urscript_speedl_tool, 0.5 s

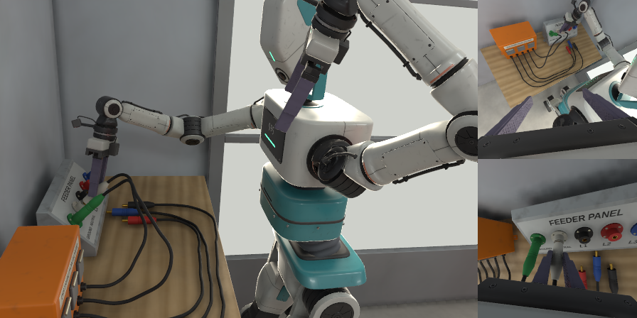R -387 600 1134, -13 96 -23, 7 24 97, 26. L 112 200 794, -26 90 35, 19 -30 93, 128. Base. Camera 751, 3 38 93, 100 -8 0

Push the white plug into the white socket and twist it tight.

speedl(in_tool([0.012, 0.000, 0.015, 0.00, 0.00, 0.00]), a=5) # right
rq_move(255) # right
speedl(in_tool([0.000, 0.000, 0.000, 0.00, 0.00, 0.00]), a=5) # left
rq_move(0) # left
set_base([0.000, 0.000, 0.000])
